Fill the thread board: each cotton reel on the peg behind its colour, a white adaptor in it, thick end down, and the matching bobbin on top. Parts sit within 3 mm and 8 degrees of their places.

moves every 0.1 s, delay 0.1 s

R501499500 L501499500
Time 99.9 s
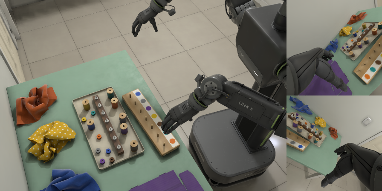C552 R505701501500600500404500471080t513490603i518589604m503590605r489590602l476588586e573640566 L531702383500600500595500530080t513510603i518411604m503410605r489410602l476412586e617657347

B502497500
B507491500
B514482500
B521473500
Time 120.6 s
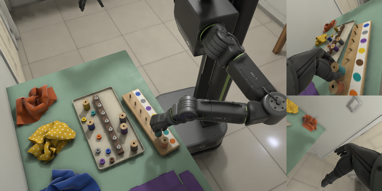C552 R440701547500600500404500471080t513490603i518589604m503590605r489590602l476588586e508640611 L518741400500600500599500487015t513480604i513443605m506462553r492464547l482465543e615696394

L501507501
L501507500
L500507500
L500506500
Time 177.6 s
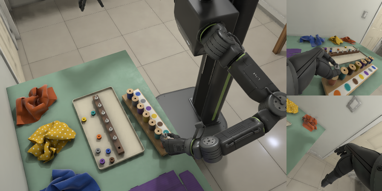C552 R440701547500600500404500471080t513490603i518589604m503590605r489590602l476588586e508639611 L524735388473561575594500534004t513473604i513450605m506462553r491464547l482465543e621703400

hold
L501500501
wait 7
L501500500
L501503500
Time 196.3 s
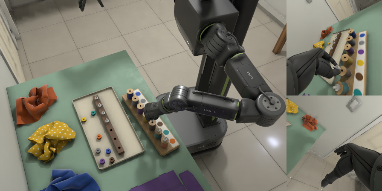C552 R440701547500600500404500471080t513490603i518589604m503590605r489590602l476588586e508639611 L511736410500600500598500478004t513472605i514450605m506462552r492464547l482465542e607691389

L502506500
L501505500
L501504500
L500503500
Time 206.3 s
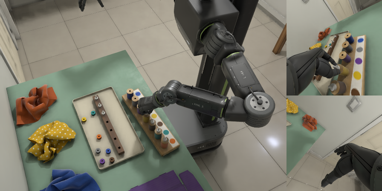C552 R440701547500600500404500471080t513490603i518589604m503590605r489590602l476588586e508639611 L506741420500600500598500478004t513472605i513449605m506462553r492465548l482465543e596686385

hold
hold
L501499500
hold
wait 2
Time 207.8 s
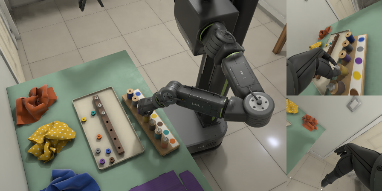C552 R440701547500600500404500471080t513490603i518589604m503590605r489590602l476588586e508639611 L506741420500600500598500482008t513475605i513447605m506462553r492465547l482465543e596686385

L501491501t500510500i499486500m500501505r500501503l500501503
L499483501500498500500i500489500m500501504l500501502
L494474501500496500500i500496500m499500505r500501505l501501505
L485472503500493500500m499500505
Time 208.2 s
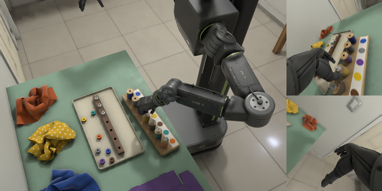C552 R440701547500600500404500471080t513490603i518589604m503590605r489590602l476588586e508639611 L504736420500600500599500487023t512485605i512435605m505463559r492466552l482467547e596685385

L466479507500490500500i500502500
L448491510500489500500m500501503r500500502
L437504512500489500500l500500501
L434512513499489501500e420478504
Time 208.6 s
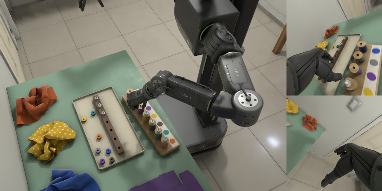C552 R440701547500600500404500471080t513490603i518589604m503590605r489590602l476588586e508639611 L487733423501600500600499499022t512485605i512436605m505464562r492467555l482467550e577678383

L435518514499489501500e420485512
L438521513499489501500e427492516
L444523512500490501500e434500520
L452523510500490502500
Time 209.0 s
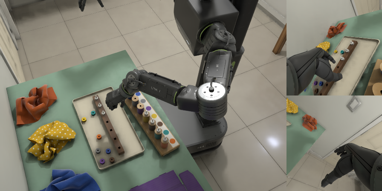C552 R440701547500600500404500471080t513490603i518589604m503590605r489590602l476588586e508639611 L468739427501600500599499511022t512485605i512436605m505464562r492466555l482467550e552674388

L465523507500490502500
L476520504500491502500r500500501
L488516502
L496510501
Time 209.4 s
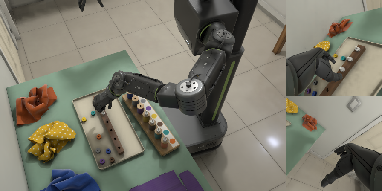C552 R440701547500600500404500471080t513490603i518589604m503590605r489590602l476588586e508639611 L458746429500600501598500521022t512485605i512436605m505464562r492467555l482467550e540677392

L500505500
L501502500
hold
hold
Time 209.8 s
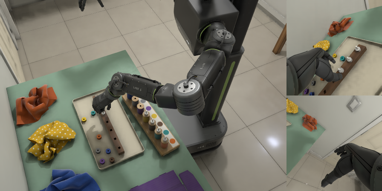C552 R440701547500600500404500471080t513490603i518589604m503590605r489590602l476588586e508639611 L458748429500600500598500521022t512485605i512436605m505464562r492467556l482467550e540678392

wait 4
L500508500t500493499i500505500
L500515500
L500518500i500505500
L500514500t500496500i500505500
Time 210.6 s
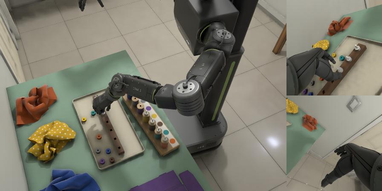C552 R440701547500600500404500471080t513490603i518589604m503590605r489590602l476588586e508639611 L458752429500600500598500521014t513479604i512440605m505464562r492467556l482467550e539680393

L501508500t500497500i500505500
L501503500t500497500i500505500
Lt500497500i500505500
Lt500497500i501505500
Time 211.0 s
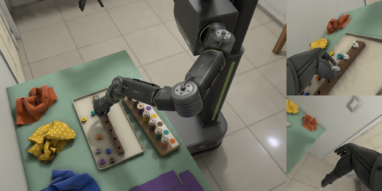C552 R440701547500600500404500471080t513490603i518589604m503590605r489590602l476588586e508639611 L458754429500600500598500521009t513476604i513445605m505464562r492467556l482467550e539681393

Lt500497500i501506500
Lt500496500i501506500
L501498500t500498499i500503499
L501495500t501492498i501508497m500500498r500500498l500500499
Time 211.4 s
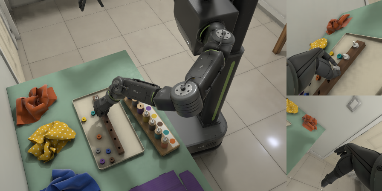C552 R440701547500600500404500471080t513490603i518589604m503590605r489590602l476588586e508639611 L457754429500600500598500521006t513475605i513449606m505464562r492467556l482467550e539681393

L501492500t501486495i502513494m500500497l500500498
L501488500t501485495i502514494r500500497
L501486500t501484495m500500497l501500498e501490500
L501483500m500500497r500500498l501500498
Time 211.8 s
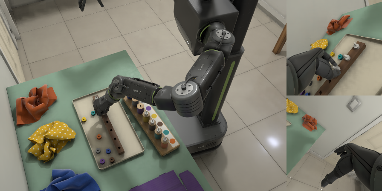C552 R440701547500600500404500471080t513490603i518589604m503590605r489590602l476588586e508639611 L458751428500600500598500521004t513474604i513451605m505464560r492467553l482467548e539680393

L503480501499504500500r500500498
L507478501500507499500t502485495m500500497r500500498l500500498
L519477501500510500500
L532478501500512500500m500500497r499500498l500500498
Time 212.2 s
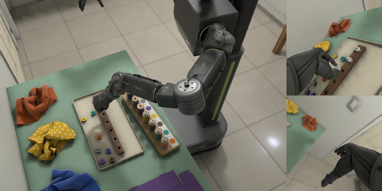C552 R440701547500600500404500471080t513490603i518589604m503590605r489590602l476588586e508639611 L459745429500600500599500516004t512473604i513450605m505463556r492467551l483467546e543676391

L546478502500513500500
L555478503500513499500e550496483
L561480504500513499500m500499498r500499498l500499499e555498485
L562483504500513499500e561503486
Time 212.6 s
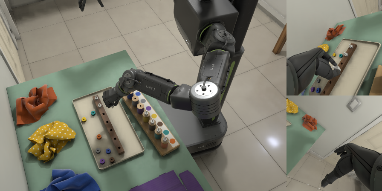C552 R440701547500600500404500471080t513490603i518589604m503590605r489590602l476588586e508639611 L474737429500600500600500502004t513473604i513450605m505463554r492467549l482467544e559674385

L559487504501513499500e559508491
L552491503501513499500
L541498503500513499500r500499499l500499499
L530504502500511499500
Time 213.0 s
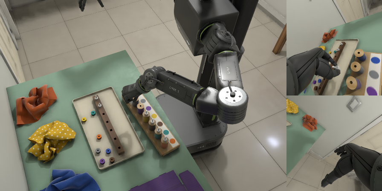C552 R440701547500600500404500471080t513490603i518589604m503590605r489590602l476588586e508639611 L493733430499600500599501487004t513473604i513450605m505462553r492466548l482466544e578678383

L518507501500508499500
L509507501
hold
L502502501r500499500
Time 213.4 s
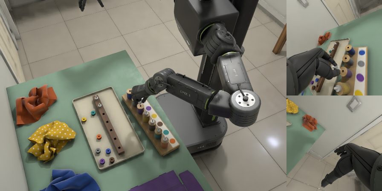C552 R440701547500600500404500471080t513490603i518589604m503590605r489590602l476588586e508639611 L499735431500600500597500478004t513473604i513450605m505462553r492465547l482465543e583680383

hold
L501500500
hold
hold
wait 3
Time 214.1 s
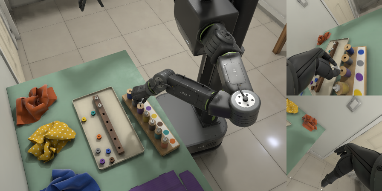C552 R440701547500600500404500471080t513490603i518589604m503590605r489590602l476588586e508639611 L499735431500600500597500478004t513473604i513450605m505462553r492464547l482465543e583680383

L501501500
L501503501
L501505501
L501506501
L500505501
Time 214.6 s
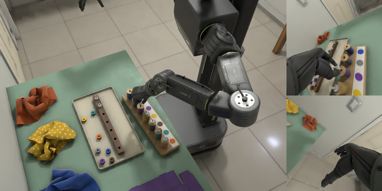C552 R440701547500600500404500471080t513490603i518589604m503590605r489590602l476588586e508639611 L499737431500600500597500478004t513473604i513450605m505462553r492464547l482465543e583681383

L500504500
L500503500
L501504500
L501506501
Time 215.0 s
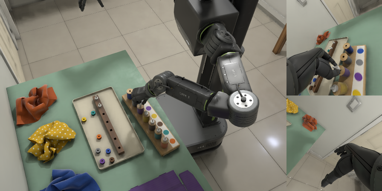C552 R440701547500600500404500471080t513490603i518589604m503590605r489590602l476588586e508639611 L499738431500600500597500478004t513473604i513450605m505462553r492464547l482465543e582681383

L501507501
L501507500
L501506500
L501505500
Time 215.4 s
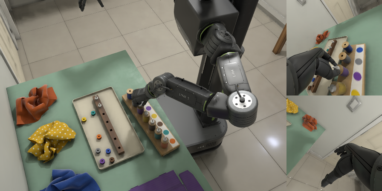C552 R440701547500600500404500471080t513490603i518589604m503590605r489590602l476588586e508639611 L499741431500600500598500478004t513473604i513450605m505462553r492464547l482465543e582681383

hold
hold
hold
L501500500500498500500t501491498i501508498
L501500500500497500500t500498500i500501500
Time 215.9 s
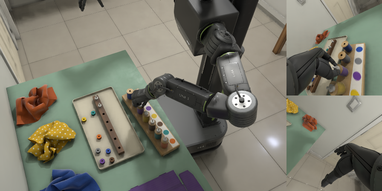C552 R440701547500600500404500471080t513490603i518589604m503590605r489590602l476588586e508639611 L499742431500600500598500478004t513473604i513450605m505462553r492464547l482465543e582681383

L501501501500497500500t500501500i500499500
L501501501500497500500t500501500i500498500
L500501500500497500500t500502500
L500499500500496500500i499497500
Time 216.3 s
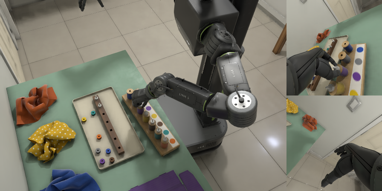C552 R440701547500600500404500471080t513490603i518589604m503590605r489590602l476588586e508639611 L499742431500600500598500482007t512476605i513450605m505462553r492464547l482465543e581681383

L501494500t500507499i499490500m500501502r500500501l500501502
L500486501500498500500t500510499i499485500m500500504r500503503l500502503
L496476501500496500500t500507500i500489500m500502505r500502505l501502505
L489470503500493500500i500495500m500501506r500501503l500501502
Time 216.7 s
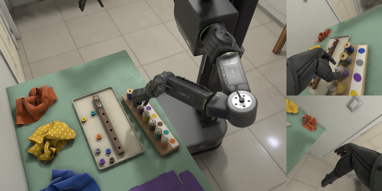C552 R440701547500600500404500471080t513490603i518589604m503590605r489590602l476588586e508639611 L498737431500600500599500487022t512485604i512436605m505464557r492467551l482467547e581681383

L472477506500491500500m500500505r500500502l500500501e463480502
L454488509500490500500i500501500m500499504r500500502l500500501
L441501510499489500500
L436510512500489501500
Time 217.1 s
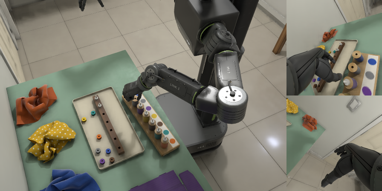C552 R440701547500600500404500471080t513490603i518589604m503590605r489590602l476588586e508639611 L485733433501600500600499497022t512485604i512437605m505463561r492467553l482467548e565674384

L436516512500489501500m500500501r500500502l500500501
L438520512500489501500l500500501e433500525
L444522511500489501500l500500501e440504527
L452523510500489502500r500500501l500500502
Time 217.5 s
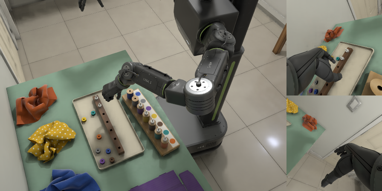C552 R440701547500600500404500471080t513490603i518589604m503590605r489590602l476588586e508639611 L464739437502600500599498510022t512485604i512437605m505463562r492467555l482467549e542673392

L464522507499490502500
L475521504499491502500
L487517502
L495512501500497501500
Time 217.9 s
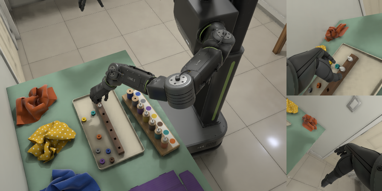C552 R440701547500600500404500471080t513490603i518589604m503590605r489590602l476588586e508639611 L453746439501600500598499520022t512485604i512437605m505463562r492467555l482467550e532677398

hold
hold
hold
hold
hold
